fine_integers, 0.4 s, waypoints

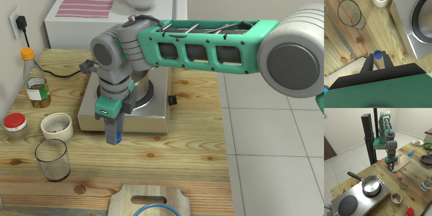R 178 -575 139, 4 -10 -99, -88 -48 2, 31. Camera 509 -37 771, -51 -55 -66, -74 68 0
17780,-57469,13886,26439,-15675,1245,3064

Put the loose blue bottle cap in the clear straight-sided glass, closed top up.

30919,-68379,12613,25840,-15320,2323,2765
